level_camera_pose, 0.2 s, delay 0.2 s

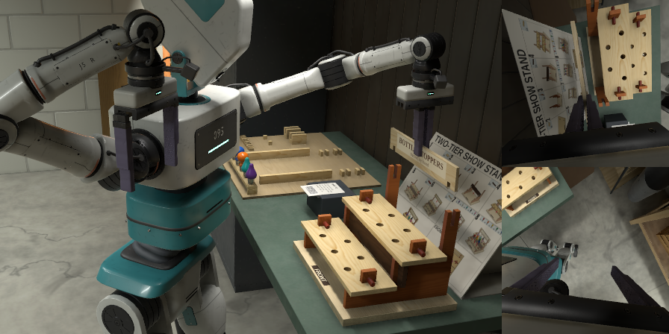R -177 414 1001, 0 100 0, -43 0 -90, 128. L 437 499 1374, 6 100 -1, -97 6 -25, 7. Base. Camera 786, 1 37 93, 100 -2 0
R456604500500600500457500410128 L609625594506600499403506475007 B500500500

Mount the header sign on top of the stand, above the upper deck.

L605623571504600500403504476000
